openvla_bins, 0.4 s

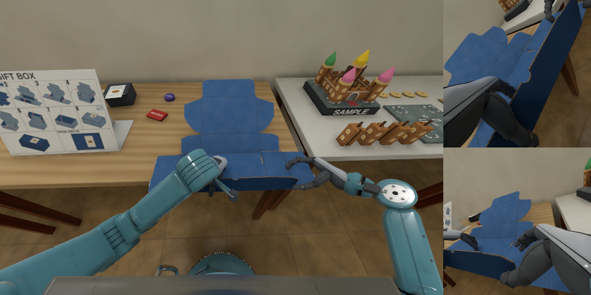R 234 93 495, -85 35 39, -4 -78 62, 60, tips 15 9 125, 21 84 125, 4 84 125. L -17 112 521, -9 67 73, -33 67 -66, 95, tips 16 6 123, 22 -105 124, 4 -104 125. Base. Head 0 52. Camera 1300, 0 -62 -78

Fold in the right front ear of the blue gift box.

95 101 149 128 128 128 160 128 128 128 128 128 128 128 128 128 128 128 128 128 128 128 254 128 127 128 128 128 128 129 128 128 128 128 128 128 128
